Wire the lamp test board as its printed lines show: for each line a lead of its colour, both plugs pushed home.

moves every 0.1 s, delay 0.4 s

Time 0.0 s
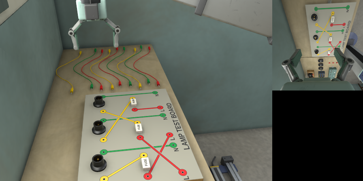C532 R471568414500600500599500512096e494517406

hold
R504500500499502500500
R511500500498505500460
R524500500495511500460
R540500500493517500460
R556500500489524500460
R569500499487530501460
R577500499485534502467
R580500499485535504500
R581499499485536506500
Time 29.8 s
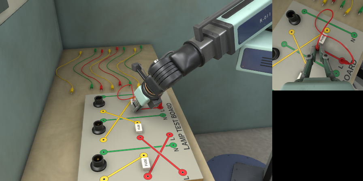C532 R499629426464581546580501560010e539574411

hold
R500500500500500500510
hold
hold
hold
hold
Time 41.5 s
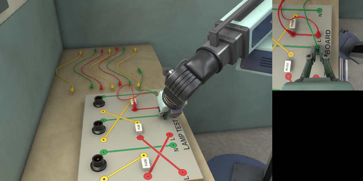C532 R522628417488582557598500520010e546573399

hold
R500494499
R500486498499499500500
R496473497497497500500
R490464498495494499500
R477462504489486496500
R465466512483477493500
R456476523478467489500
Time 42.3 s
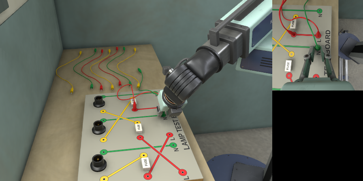C532 R522627417488582556598500520021e547572399

R452484531475460487500
R456491537476455484500
R464494542477452481500
R474496546481449478500
R484497551484445476500
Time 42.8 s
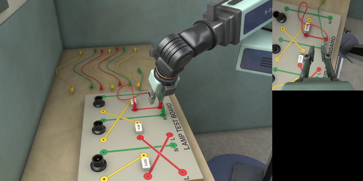C532 R513614419484591539592498540021e542557410

R492499556488442474500
R499500559492441472500
R504502561497440471500
R507503563502440471500
R509505564507439472500
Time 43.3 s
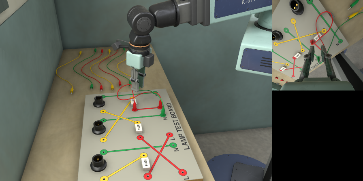C532 R500611433495600506555498583021e525551439

R509506565511439473500
R509508565516439475500
R508510566520439478500
R507511565524439482500
R506512565526439486500
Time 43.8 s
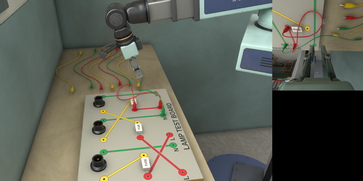C532 R500612459532594511470499595021e507555454

R505513564527440490500
R503515562527442495500
R502517554522447498500
R500518544515456500500
R499517531507468500500
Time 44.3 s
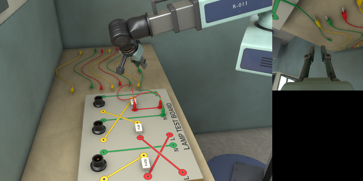C532 R503616485528576559410499544021e511567453

R499515519501480500500
R499511510
hold
hold
hold
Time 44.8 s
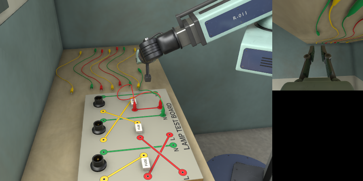C532 R505622505487557581401500484021e536580460

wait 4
R499503502
R498507503499499500500
R497513507
R497518509499498500500
R497523511
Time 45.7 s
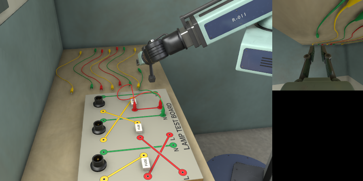C532 R504626509476557579404500471021e540582463

R497524510500498500500
R498521508
R499516505
R499511502
R499506500500500500479
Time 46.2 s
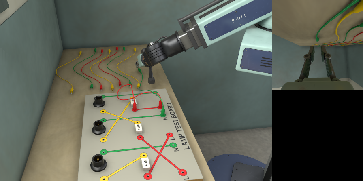C532 R504630511475558578405500470021e539586466

R500503500
hold
hold
hold
R500501500
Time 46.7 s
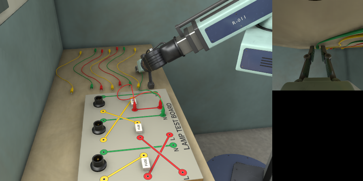C532 R503637513474557578405500469019e538591467

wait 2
R500495499499500500500
R499487497498502500500
R497475488494508499500
R495466477490515498500
R491462461483524497500
R488461447477532497500
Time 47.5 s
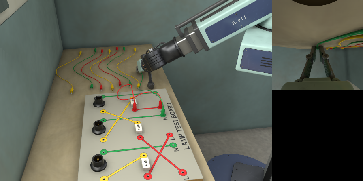C532 R503637513474558578405500469010e538591467

R484462434470540499500
R482464425467545502500
R480466419465548507500
R479468416465549511500
R477470415466550516500
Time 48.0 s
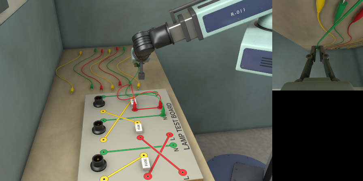C532 R500624501496572569400498495010e528576462

R476473415468552521500
R475479414471553526500
R474485414475554530500
R473493414479554533500
R473500416484553535500
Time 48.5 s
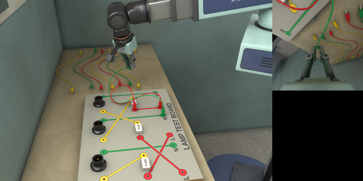C532 R492611470515596525418498557010e509555457

R475508422489550535500
R477514428494546534500
R480520438498540530500
R483526446500534526500
R487530459501525520500
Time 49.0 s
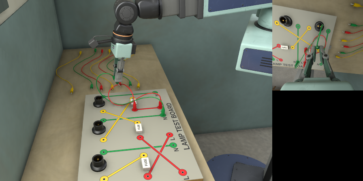C532 R481607437479598498476497597010e516548445

R492531473501516513500
R496527486
R499521495500504503500
R500513498
hold
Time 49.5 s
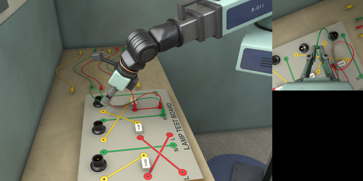C532 R474616415448584515526499597010e526560418

R500503500
hold
hold
hold
hold
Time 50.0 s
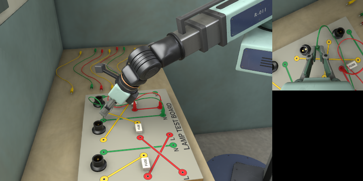C532 R474622413445582518531500595010e526569413

hold
R500501500
R500503500
R500506500
R499509500
R499509500
R499507500
R500504500
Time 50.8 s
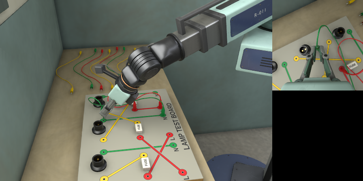C532 R473623413445582518531500595010e526569413

hold
hold
R500503500
R500505500
R500509500
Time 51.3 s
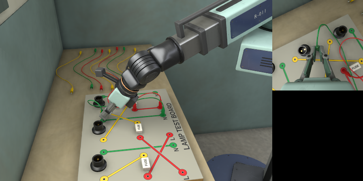C532 R473625413445582518531500595010e526571413

R501512500
R500512500
R500512500
hold
hold
R500504500
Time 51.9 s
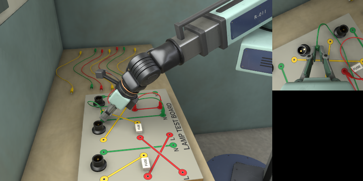C532 R473627413445582518531500595010e526573413

R500501500
R500500500
hold
hold
R500500500500500499510
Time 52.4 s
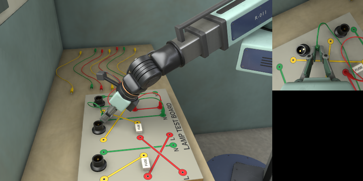C532 R473628413444581518531500595010e526574413

hold
hold
hold
hold
hold
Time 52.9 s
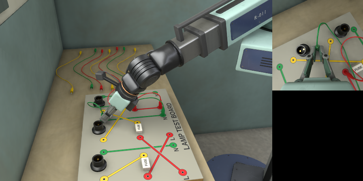C532 R473628413445582518531500595010e526574413

R502493500
R503485500
R507473504499503497500
R511464512497506493500
R516461527494513486500
R521464543490520479500
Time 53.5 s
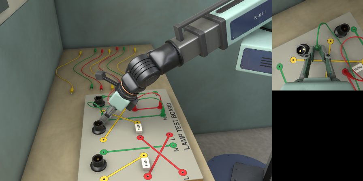C532 R473628413446582518531500595021e525573413

R524473559484528471500
R526483571478533466500
R527491577473536465500
R527496579469537466500
R525501576467536470500
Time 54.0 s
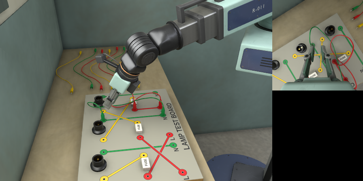C532 R478615419458589519541500591021e524560418

R523506574465535474500
R522512572464534478500
R521517571463533482500
R520522570462533486500
R519528568462532490500
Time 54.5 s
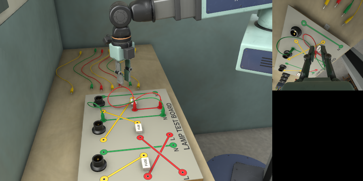C532 R488611448505600492578501562021e510552454

R517531561465530493500
R514532549470525496500
R510528533478518498500
R506523518487511500500
R503515507
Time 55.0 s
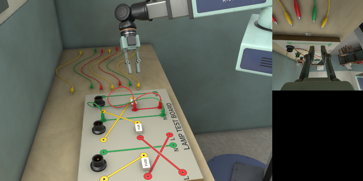C532 R496617473513582445597501525021e513567501

hold
R500504500
hold
hold
hold
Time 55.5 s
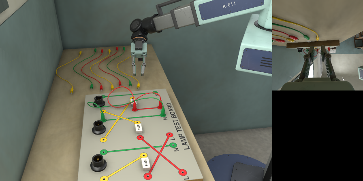C532 R501628489496557418600500495021e523586523

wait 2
R500502496500501500500
R500505492
R500511487500502499500
R500516485500503500500
R499518485500503500500
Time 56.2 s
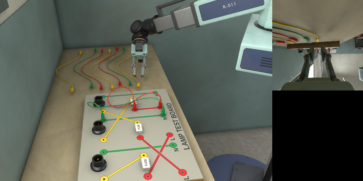C532 R501630489496557418600500495021e523587523

R500517488500503500500
R500513492
R500509496500501500479
R500505499
hold
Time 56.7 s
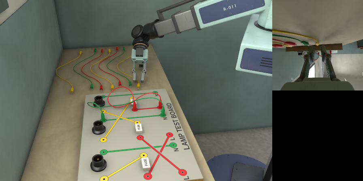C532 R501634484493557418600500492021e524591519

hold
hold
hold
R500494500500499500500
R499487499501497500500
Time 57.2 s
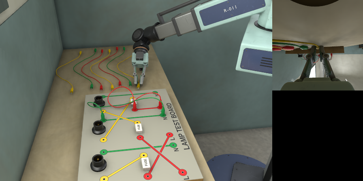C532 R501637483492557418600500491011e524594518

R499476496505490500500
R498468493509481500500
R496463489516467502500
R494462486521456504500
R493464484524446508500
R492466482525441512500
R490468482523439517500
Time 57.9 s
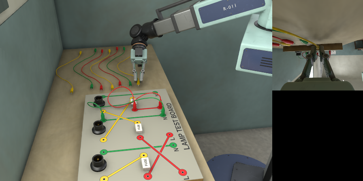C532 R500633482496559420600500496010e521587516

R489470481521438520500
R488473481517438524500
R487475480513438527500
R487478480508437529500
R488481479503437531500
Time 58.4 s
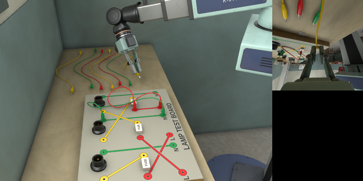C532 R498618476534583456577501563010e502565494

R489487478498438531500
R491492476493438532500
R495498474487439531500
R500504472481440530500
R506511472476442527500
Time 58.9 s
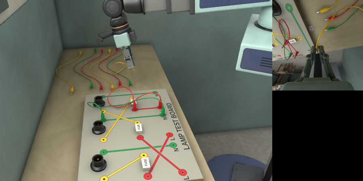C532 R493608468519598498503502600010e507550468

R510518471473445523500
R511524475473453518500
R511528479476462513500
R508530485483474508500
R506529491490484504500
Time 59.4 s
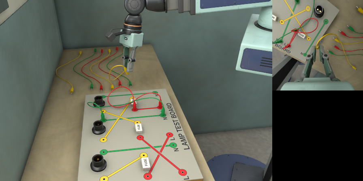C532 R491607458484597480427502569010e525549467

R503524496495492502500
R502518499
hold
R500505500
hold
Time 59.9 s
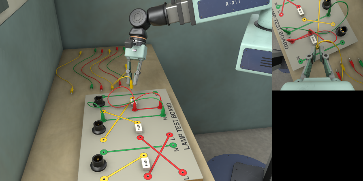C532 R495618450486583446403500525010e527564476

hold
hold
hold
hold
R500502500
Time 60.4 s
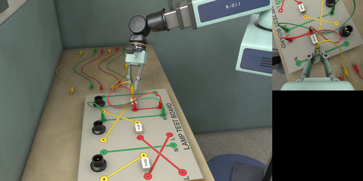C532 R495623449487582444403500522010e526568477

R500503500
R500506500
R500508500
R500508500
R500507500
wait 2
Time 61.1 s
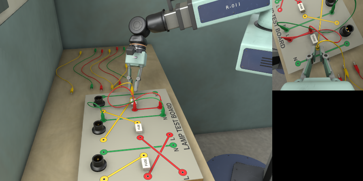C532 R495624449487582444403500523010e526569477

hold
R500503500
R500506500
R500510500
R500512500
R500512500
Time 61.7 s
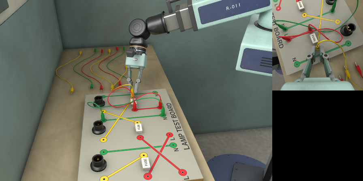C532 R495625449487582444403500523010e526571477

R500512500
R500512500
R499510500
R499505500
R499501500
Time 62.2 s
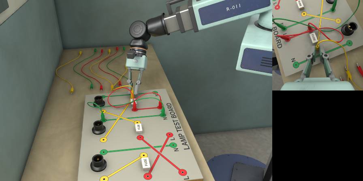C532 R495627449486581443403500523010e526573478

hold
R499500500
hold
hold
hold
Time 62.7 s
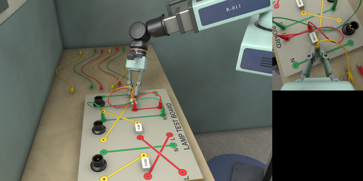C532 R495628449487581443403500522010e526574478

R499501500500500500510
hold
hold
hold
hold
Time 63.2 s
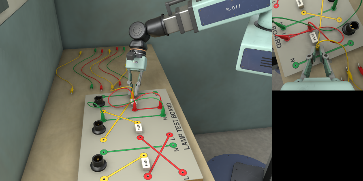C532 R495628449487582444403500522010e526573477

hold
R501493502
R501484504501500500500
R501472512505499499500
R500464521511498498500
R498463537522495496500
R496469552534493494500
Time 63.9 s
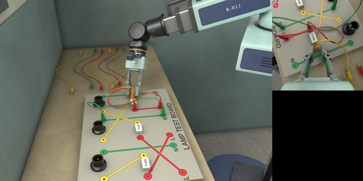C532 R495628449487582444403500522021e525573477

R492483569547490493500
R490496581557488493500
R488507589564487494500
R487514592567486496500
R486518590567486498500
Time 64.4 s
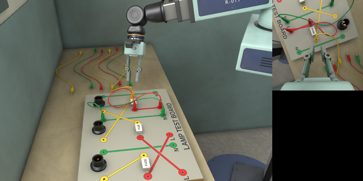C532 R495617457491589455402500519021e523559478

R485519585563486501500
R487520572554487502500
R489520557542489503500
R493518538528493502500
R495515523516496502500
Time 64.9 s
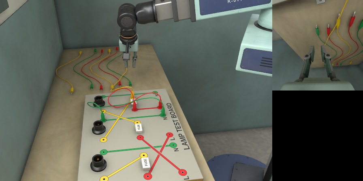C532 R492618489501596530400500503021e515561469

R498510511
R499506505
hold
hold
hold
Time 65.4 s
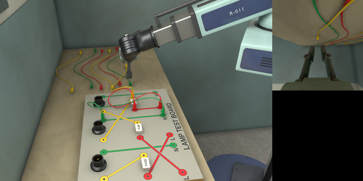C532 R488625514491559580401500489021e516582467

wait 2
R500503503
R499505507
R498510514
R497515521
R497519524500501500500
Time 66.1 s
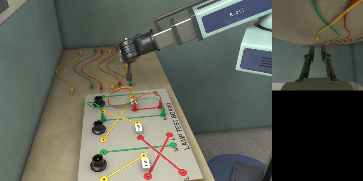C532 R487627515490557581401500488021e516584468

R497521524
R498520519
R499517512
R499512507
R499507503500500500479
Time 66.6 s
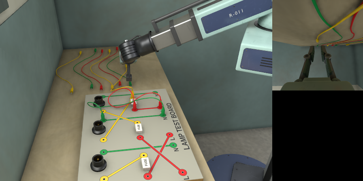C532 R487631521490557581401500488021e515588472

hold
R500502500
hold
hold
hold
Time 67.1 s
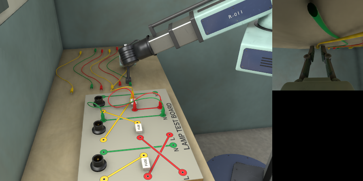C532 R486637526491557581401500489021e513593477

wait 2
R500495499
R500488496499501500500
R499477487496503499500
R499468474491506499500
R498464457485511499500
